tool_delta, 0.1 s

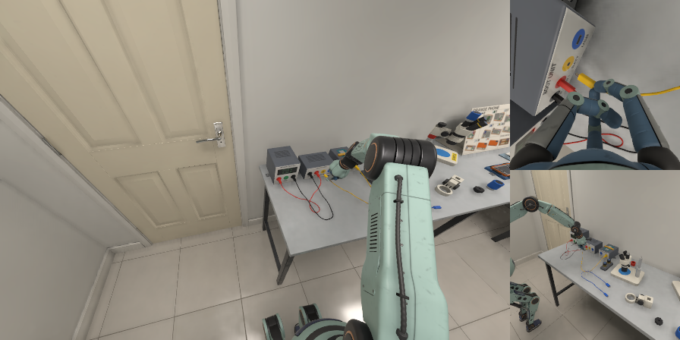R 406 677 633, -8 94 34, 21 35 -92, 13, tips 0 27 97, 5 4 144, -9 4 146. Base. Camera 1498, 0 70 71, 100 0 0

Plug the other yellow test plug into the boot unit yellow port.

R500499501503501503487t500500500i496499498m503499499 B500500500
